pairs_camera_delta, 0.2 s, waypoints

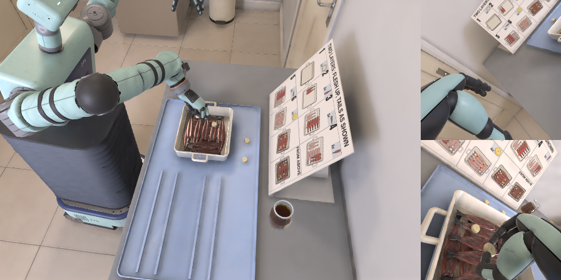R -40 -77 1009, 3 60 80, 79 47 -38, 7, tips 15 25 90, 15 52 92, 5 37 58. L -85 -467 1085, 0 59 81, -98 -16 12, 81, tips 13 10 103, 18 -89 104, 3 -90 105. Base. Camera 827, 0 -59 -81

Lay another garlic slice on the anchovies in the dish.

R: position x=+0 y=+3 z=+5 grip=-3 thumb thumb_x=+0 thumb_y=+1 thumb_z=+0 index index_x=+0 index_y=-2 index_z=-1 middle middle_x=+0 middle_y=+0 middle_z=+0 | L: position x=+0 y=+0 z=+0 | base forward=+0 left=+0 turn_left=+0.0
